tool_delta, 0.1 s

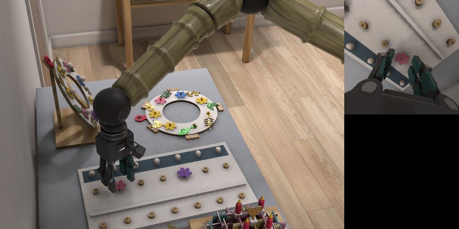R -132 912 896, 0 100 1, -75 1 -67, 47. Camera 961, 1 62 79, 100 -1 0

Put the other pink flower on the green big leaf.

R500500502500500501500
